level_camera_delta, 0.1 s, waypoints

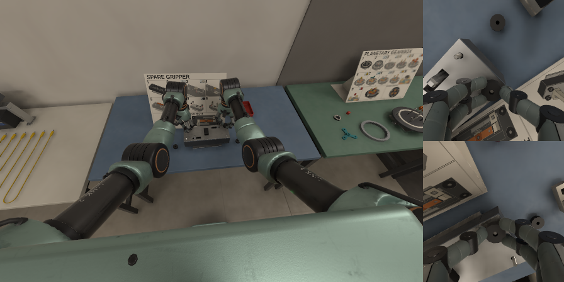R 73 636 519, 0 100 0, 94 0 -35, 15, tips 0 -16 144, 12 15 146, -12 17 146. L -136 636 497, 0 100 0, -76 0 64, 15, tips 0 16 144, 12 -16 146, -12 -16 146. Base. Camera 1529, 0 84 54, 100 0 0

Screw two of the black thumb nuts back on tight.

R501498501500581500486t500522488i500484492m500481492 L501500500500581500485t500477489i500521491m500516494 B500500500
